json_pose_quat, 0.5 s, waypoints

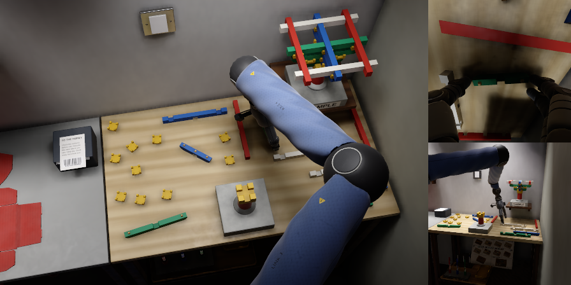R 938 -210 27, 16 -19 -97, 85 53 4, 120, tips 0 -72 177, 15 71 178, -15 70 178. Base. Camera 169 -286 1343, 44 15 -88, 30 -95 -1
{"arm": {"position": [0.938, -0.210, 0.027], "rotation": [0.118, 0.482, 0.867, -0.042], "gripper": 0.120, "thumb": [0.000, -0.072, 0.177], "index": [0.015, 0.071, 0.178], "middle": [-0.015, 0.070, 0.178]}, "base": [0.000, 0.000, 0.000]}

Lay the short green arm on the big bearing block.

{"arm": {"rotation": [0.118, 0.482, 0.867, -0.037], "gripper": 0.095, "thumb": [0.000, -0.059, 0.177], "index": [0.015, 0.056, 0.178], "middle": [-0.015, 0.058, 0.178]}, "base": [0.000, 0.000, 0.001]}
